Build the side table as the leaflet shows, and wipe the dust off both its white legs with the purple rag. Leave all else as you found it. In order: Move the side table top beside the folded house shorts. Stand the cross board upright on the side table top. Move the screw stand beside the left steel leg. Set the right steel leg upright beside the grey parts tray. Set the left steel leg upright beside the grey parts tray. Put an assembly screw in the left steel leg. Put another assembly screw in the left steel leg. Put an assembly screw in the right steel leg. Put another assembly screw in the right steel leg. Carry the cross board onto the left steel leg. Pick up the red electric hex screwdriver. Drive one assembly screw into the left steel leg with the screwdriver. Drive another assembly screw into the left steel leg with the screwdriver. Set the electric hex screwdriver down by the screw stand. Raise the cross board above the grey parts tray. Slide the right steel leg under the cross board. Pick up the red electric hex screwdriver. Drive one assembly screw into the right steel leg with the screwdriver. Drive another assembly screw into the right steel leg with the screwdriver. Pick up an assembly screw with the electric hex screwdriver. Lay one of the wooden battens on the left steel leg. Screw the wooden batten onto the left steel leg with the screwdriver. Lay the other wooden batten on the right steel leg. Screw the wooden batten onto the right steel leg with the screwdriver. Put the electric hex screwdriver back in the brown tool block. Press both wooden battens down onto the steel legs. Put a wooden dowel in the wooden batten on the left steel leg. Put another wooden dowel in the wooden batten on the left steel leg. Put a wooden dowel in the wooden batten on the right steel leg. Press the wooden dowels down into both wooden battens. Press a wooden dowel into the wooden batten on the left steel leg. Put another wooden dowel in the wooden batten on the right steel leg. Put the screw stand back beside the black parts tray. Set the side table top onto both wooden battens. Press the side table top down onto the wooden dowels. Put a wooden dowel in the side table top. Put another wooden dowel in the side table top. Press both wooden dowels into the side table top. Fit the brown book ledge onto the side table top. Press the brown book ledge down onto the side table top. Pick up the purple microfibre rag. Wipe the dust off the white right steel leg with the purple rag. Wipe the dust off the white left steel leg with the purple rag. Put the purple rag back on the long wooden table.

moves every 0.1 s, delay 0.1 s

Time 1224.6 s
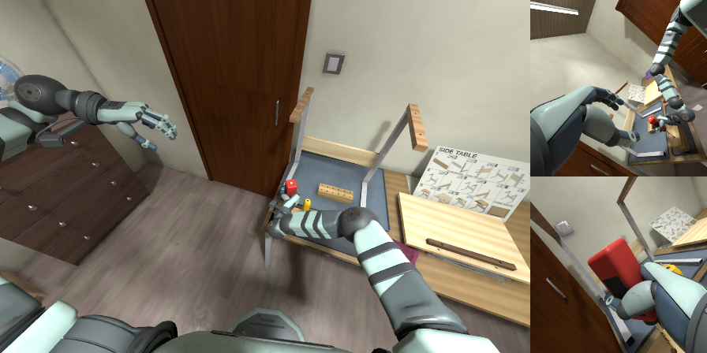C547 R525652372476508597597494524006t517528600i517550602m504543601r490550601e559601301 L441564337550586505414550493052t513493604i520429606m505428605r492466555e396535271 E506548

hold
hold
hold
hold
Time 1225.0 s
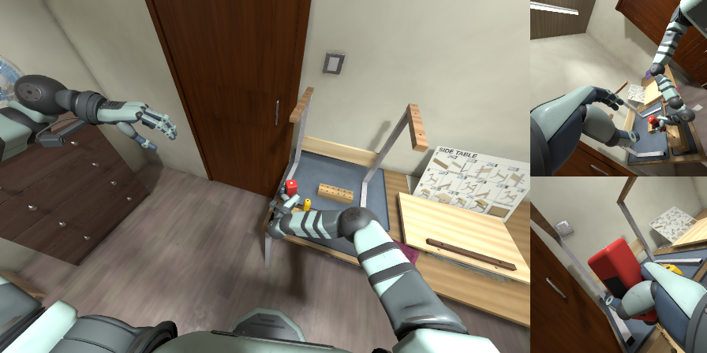C547 R525652372476508597597494524006t517528600i517550602m504543601r490550601e559601301 L441564337550586505414550493052t513493604i520429606m505428605r492466555e396535271 E506548

hold
hold
hold
hold
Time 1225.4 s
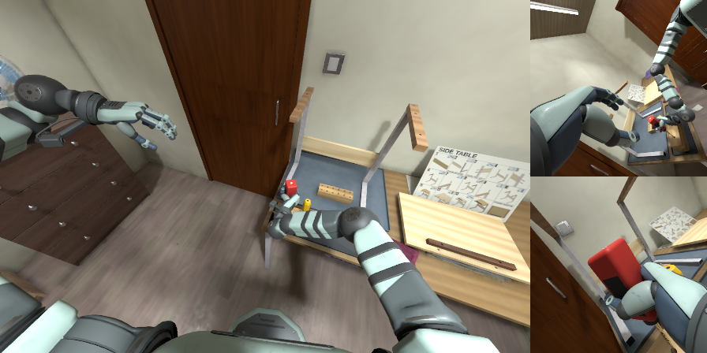C547 R525652372476508597597494524006t517528600i517550602m504543601r490550601e559601301 L441564337550586505414550493052t513493604i520429606m505428605r492466555e396535271 E506548

hold
hold
hold
hold
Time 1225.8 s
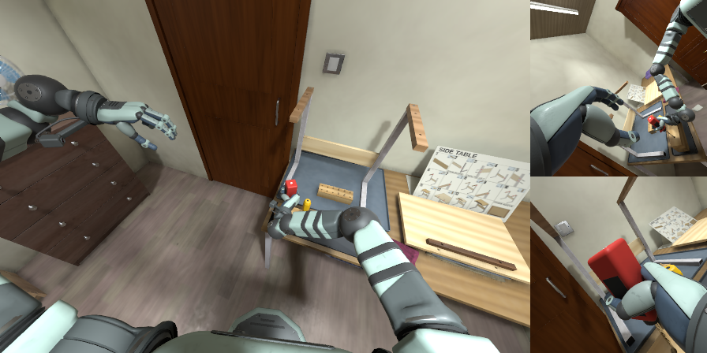C547 R525652372476508597597494524006t517528600i517550602m504543601r490550601e559601301 L441564337550586505414550493052t513493604i520429606m505428605r492466555e396535271 E506548

hold
hold
hold
hold
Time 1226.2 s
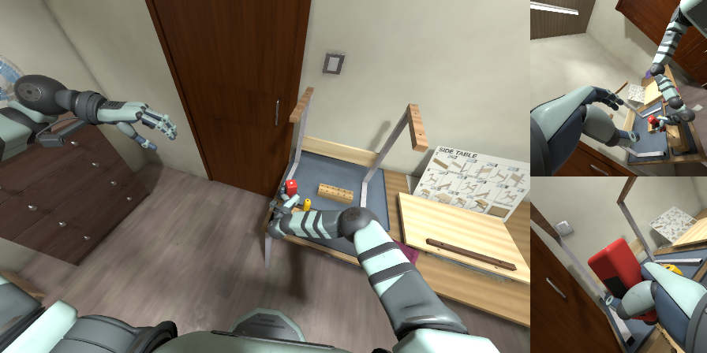C547 R525652372476508597597494524006t517528600i517550602m504543601r490550601e559601301 L441564337550586505414550493052t513493604i520429606m505428605r492466555e396535271 E506548

hold
hold
hold
hold
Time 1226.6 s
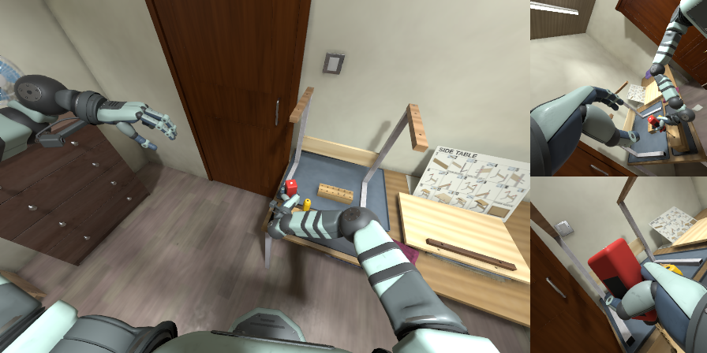C547 R525652372476508597597494524006t517528600i517550602m504543601r490550601e559601301 L441564337550586505414550493052t513493604i520429606m505428605r492466555e396535271 E506548

hold
hold
hold
hold
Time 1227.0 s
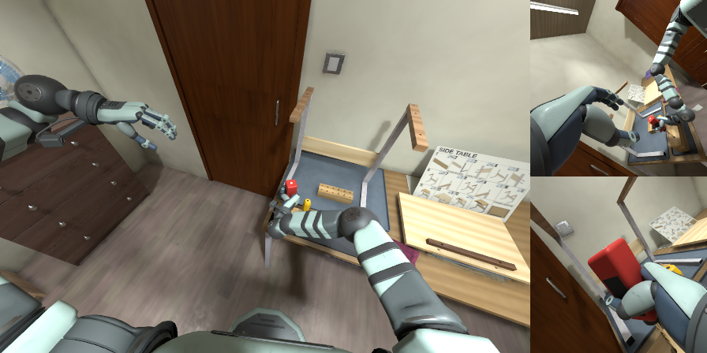C547 R525652372476508597597494524006t517528600i517550602m504543601r490550601e559601301 L441564337550586505414550493052t513493604i520429606m505428605r492466555e396535271 E506548

hold
hold
hold
hold
